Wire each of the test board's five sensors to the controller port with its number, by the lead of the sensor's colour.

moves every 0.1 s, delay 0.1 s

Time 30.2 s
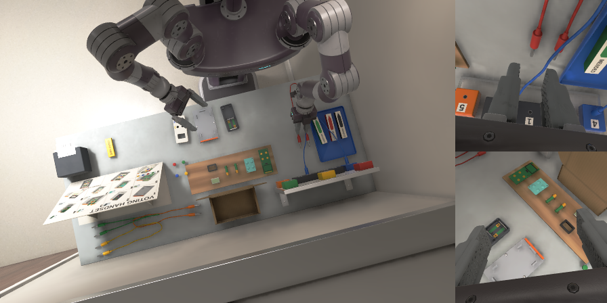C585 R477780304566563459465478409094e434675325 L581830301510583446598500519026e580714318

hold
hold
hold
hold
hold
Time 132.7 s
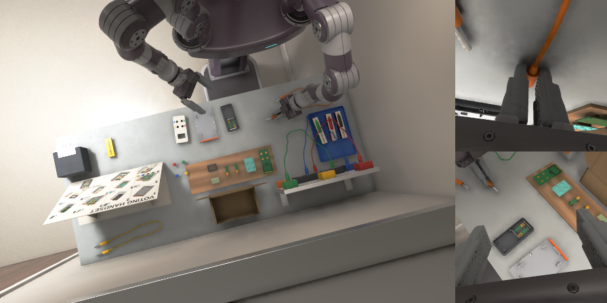C585 R484780320568563462469478407094e440675338 L556848319451584478541500409012e588730326

hold
hold
L504480498499494501500
L508462496499488501500
L511454493500485501500
L515456490500483501500
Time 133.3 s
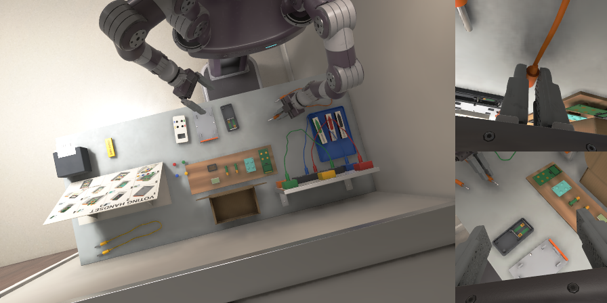C585 R484780320568563462469478407094e440675338 L558840318453584473549500413012e589723327

L523461482500478501500
L531467474499473501500
L536472470499471501500
L538476468499470501500
L539479466499469500500
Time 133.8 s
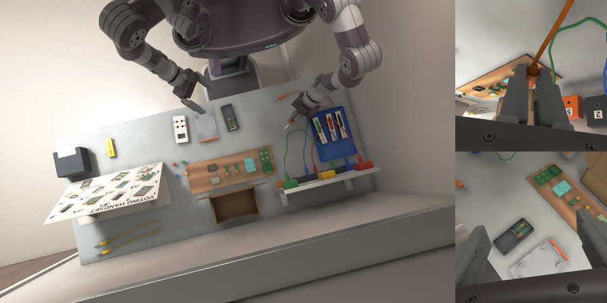C585 R484780320568563462469478407094e440675338 L573819305469583453584500446012e592701331

L539482466499469500500
L538488463498469500500
L536494460498469499500
L533502460499471499500
L529509464499474499500
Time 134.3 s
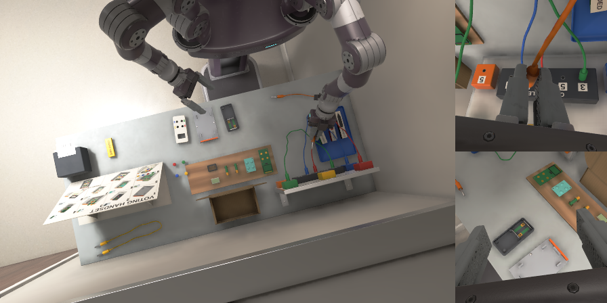C585 R484780320568563462469478408094e440675338 L593813285499582442600500499012e589699329

L522518472499481499500
L513527482499488500500
L507533490
L503532494500499499500
L500520498
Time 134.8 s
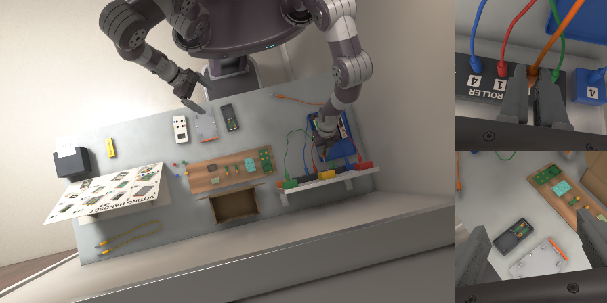C585 R484780320568563462469478408094e440675339 L602827274514581444597501524012e588714324

L499507501
hold
hold
L501500495
L502500488500500501500
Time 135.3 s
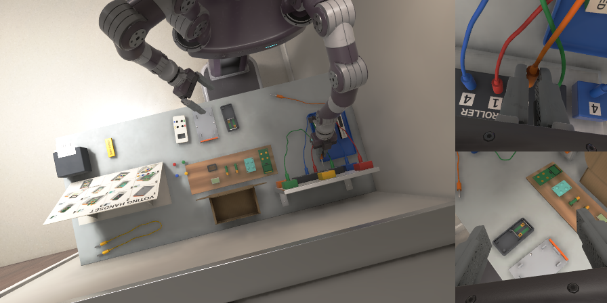C585 R484780320568563462469478408094e440675339 L602830273514581444597500524012e588717323

L503499486
L503499487
L504498487
L504498486
L504498487
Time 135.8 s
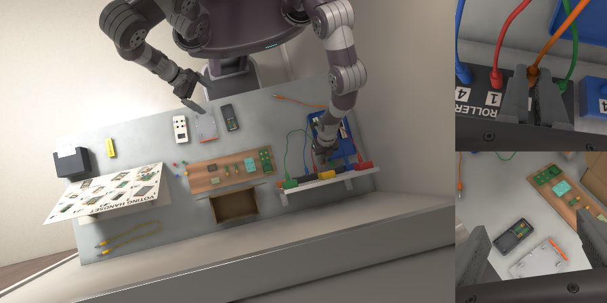C585 R484780320568563462469478408094e440675339 L603830266513582444597500524012e588719322

L505497483
L505497484
L505497482
L505498483
L504498487
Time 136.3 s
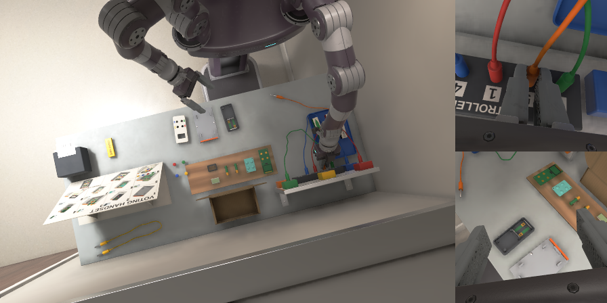C585 R484780321568563462469478408094e440675338 L604830261513583446597500524012e588720321

hold
hold
L503498492
L501499498
L500499501
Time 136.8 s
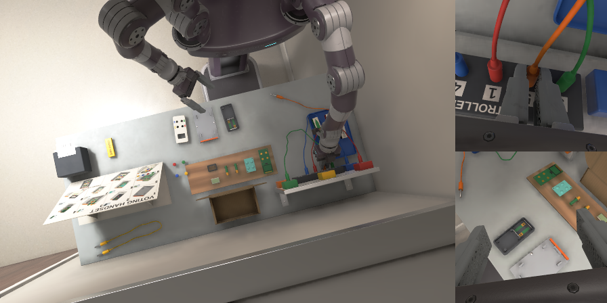C585 R484780321568563462469478408094e440675338 L604830261513583446597500524012e588720321

L500499503
L499499503
hold
hold
hold
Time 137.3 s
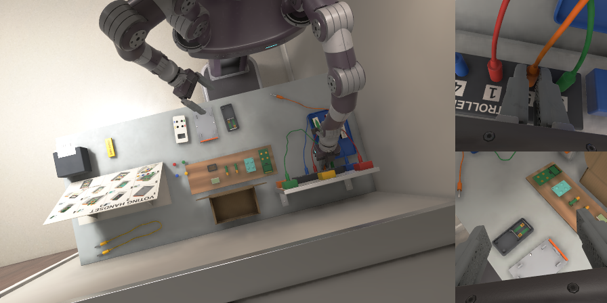C585 R484780320568563462469478408094e440675339 L604830261514582444597500524012e587720322

L500499503500500500514
hold
hold
hold
L499498503500501500500
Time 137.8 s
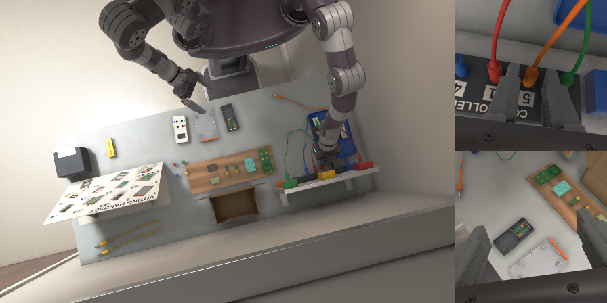C585 R484780320568563462469478408094e440675339 L604830262514582444597500524026e588720322

L495488513500505500500
L491479525500511500500
L486484533500520500500
L483494536500528500500
L482501537501532501500
